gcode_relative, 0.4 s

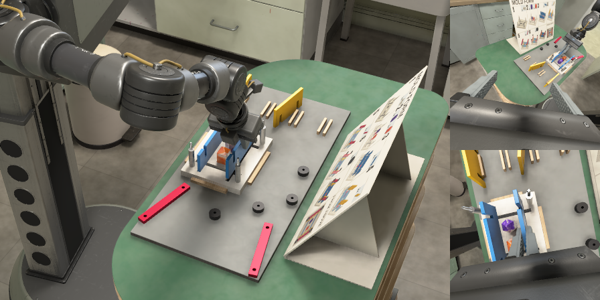R 498 -88 80, 6 38 -92, 99 -16 0, 7. L 510 370 295, 43 -68 -59, -85 -53 0, 110. Base. Camera 821 -1314 1246, -21 70 -68, 96 28 -1

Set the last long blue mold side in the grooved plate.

T1 G91 G1 X0.5 Y-0.3 Z-10.5 A0.0 B0.0 C0.0 S0.4
